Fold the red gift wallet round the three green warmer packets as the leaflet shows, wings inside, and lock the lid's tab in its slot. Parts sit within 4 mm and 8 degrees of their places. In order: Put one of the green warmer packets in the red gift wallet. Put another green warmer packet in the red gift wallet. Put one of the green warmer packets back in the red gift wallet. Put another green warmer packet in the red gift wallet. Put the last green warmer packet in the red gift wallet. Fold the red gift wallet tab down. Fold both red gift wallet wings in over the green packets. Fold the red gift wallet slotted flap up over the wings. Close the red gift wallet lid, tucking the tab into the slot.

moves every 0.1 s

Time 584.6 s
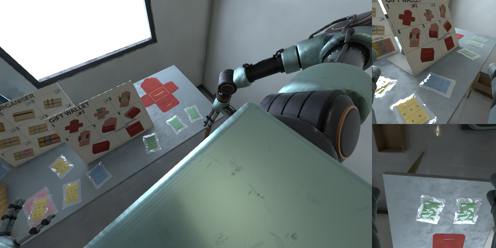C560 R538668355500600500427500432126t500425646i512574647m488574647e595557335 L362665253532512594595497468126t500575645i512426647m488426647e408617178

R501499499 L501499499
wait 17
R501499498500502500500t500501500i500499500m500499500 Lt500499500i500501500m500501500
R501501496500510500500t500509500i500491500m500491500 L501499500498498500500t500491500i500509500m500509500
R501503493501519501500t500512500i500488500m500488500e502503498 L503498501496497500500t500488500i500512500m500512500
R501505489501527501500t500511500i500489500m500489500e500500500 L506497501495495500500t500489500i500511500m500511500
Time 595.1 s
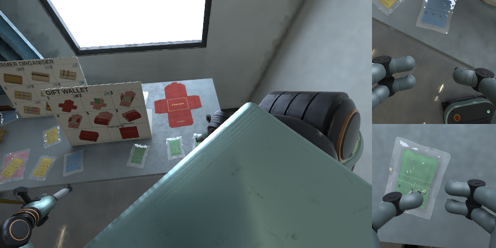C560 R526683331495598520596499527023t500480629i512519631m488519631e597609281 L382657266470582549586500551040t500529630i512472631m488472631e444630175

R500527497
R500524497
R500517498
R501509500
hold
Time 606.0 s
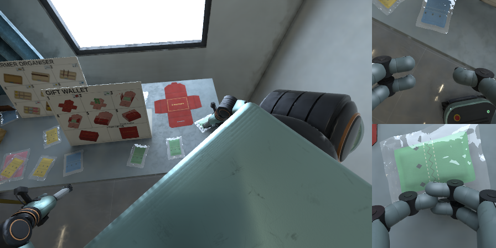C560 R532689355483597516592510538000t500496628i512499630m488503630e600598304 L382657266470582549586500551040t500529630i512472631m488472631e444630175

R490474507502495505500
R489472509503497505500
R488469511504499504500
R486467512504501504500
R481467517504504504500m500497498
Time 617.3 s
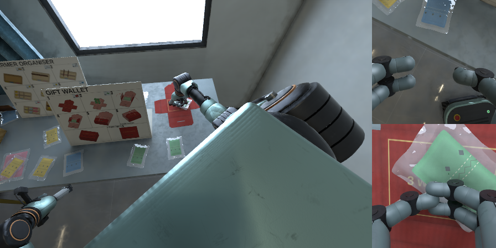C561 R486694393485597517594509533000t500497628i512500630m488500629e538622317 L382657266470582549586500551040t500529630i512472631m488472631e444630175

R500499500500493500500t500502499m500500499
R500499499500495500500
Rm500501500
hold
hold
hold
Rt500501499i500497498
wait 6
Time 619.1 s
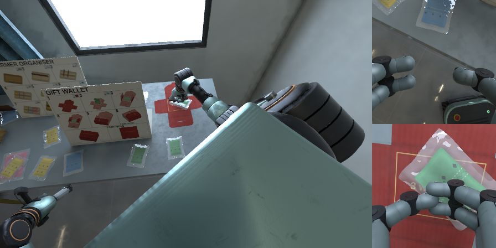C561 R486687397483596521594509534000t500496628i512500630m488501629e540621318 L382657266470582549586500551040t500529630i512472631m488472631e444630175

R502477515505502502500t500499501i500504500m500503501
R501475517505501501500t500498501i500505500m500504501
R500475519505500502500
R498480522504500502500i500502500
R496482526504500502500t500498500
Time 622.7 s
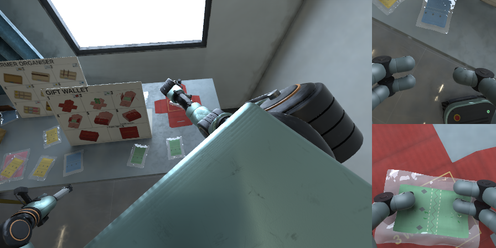C561 R492693404522587545596488475040t500471629i512528631m488528631e525621315 L382657266470582549586500551040t500529630i512472631m488472631e445630175

R500500500
R501499501
R502499503
R503499504
R503499504
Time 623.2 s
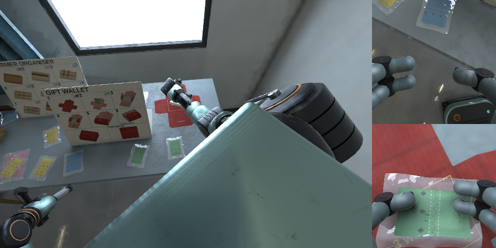C561 R493693405522587545596488475040t500471629i512528631m488528631e524621316 L382657266470582549586500551040t500529630i512472631m488472631e445630175

R503499504m500499500
R503499504
R503499504
R502499503
hold
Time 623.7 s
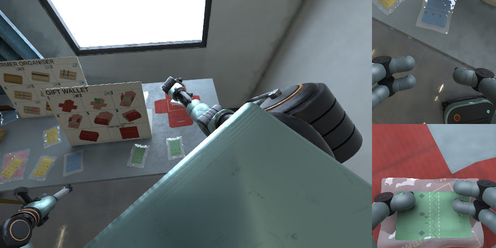C561 R494693408522587545596488475040t500471629i512528631m488528631e524620318 L382657266470582549586500551040t500529630i512472631m488472631e445630175

R501499500
Rm500501500
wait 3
R501500499
R500500499500498500500
R499500498500497500500
R498499497500495500500m500499500
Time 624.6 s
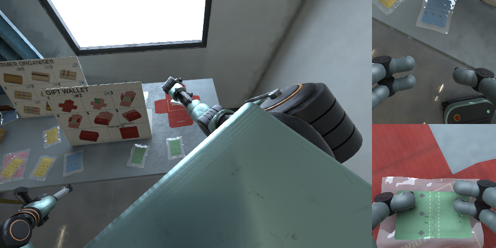C561 R494693407521587545597488477040t500471629i512528631m488529631e524620318 L382657266470582549586500551040t500529630i512472631m488472631e445630175

R496499496500493500500
R496499495500491500500
R495499495501490501500
R495500495500490501500
R495500495500490500500t500500501
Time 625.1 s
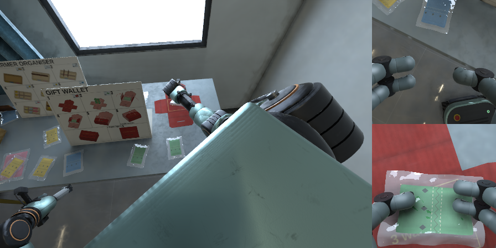C561 R491693405513587548599489492040t500471629i512528631m488528631e528623314 L382657266470582549586500551040t500529630i512472631m488472631e445630175

R495499495500490500500
R495499495500491500500
R496499495500491500500t500499500
R496499494500490500500
R495499495500490500500
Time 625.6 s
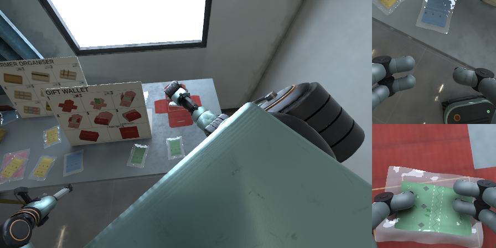C561 R488693403505587550599489510040t500471630i512528631m488528631e531625311 L382657266470582549586500551040t500529630i512472631m488472631e445630175

R495499495500491500500
R496499495500492500500
R498499496500494500500
R499499498
hold
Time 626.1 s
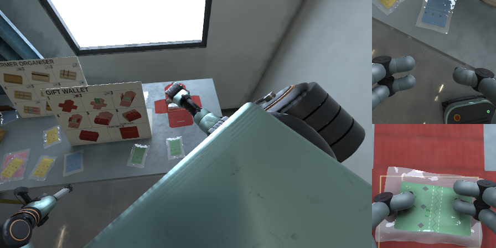C560 R486693401499587550597488522040t500470630i512528631m488528631e533626310 L382657266470582549586500551040t500529630i512472631m488472631e444630175

hold
hold
R500500498501496501500t500501500
R499499496501492500500
R499499494500491500500
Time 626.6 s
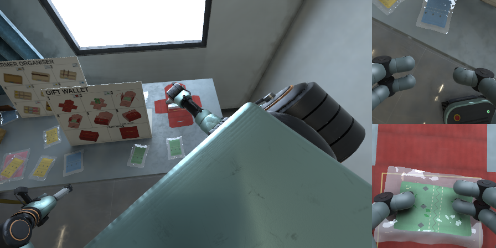C561 R486693401496586550596488527040t500471630i512528631m488528631e535626309 L382657266470582549586500551040t500529630i512472631m488472631e445630175

R499499495500492500500
R500500497500495500500
R500498499
R501493498
R502488495
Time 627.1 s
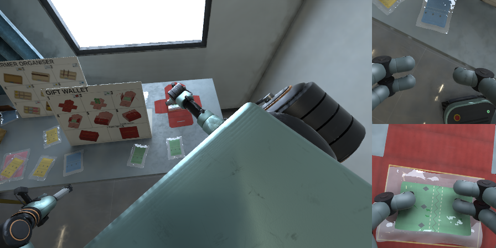C561 R485693399493586550593489534039t500471630i512528631m488528631e537627308 L382657266470582549586500551040t500529630i512472631m488472631e445630175

R503487487
R505491480
R504498481
R503503487
R501506494
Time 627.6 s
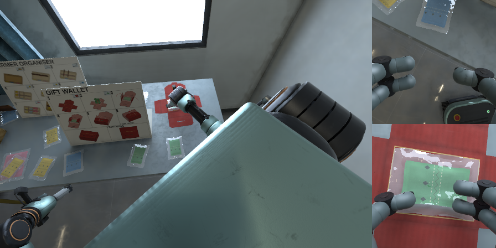C560 R487690392493586550593489534039t500471630i512528631m488528631e541629302 L382657266470582549586500551040t500529630i512472631m488472631e444630175

R501508498
R500508499
R500506499
hold
R501501499t500499500
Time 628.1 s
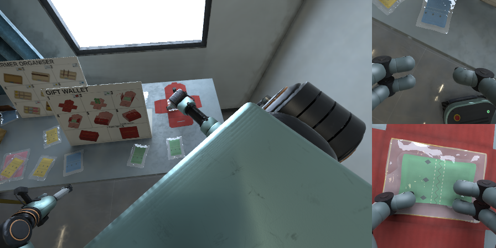C560 R487693392493586550593488534039t500471630i512528631m488528630e540629302 L382657266470582549586500551040t500529630i512472631m488472631e444630175

Rm500501500
R500499499
R500493499
R501486499499501500500
R502477498497501500500
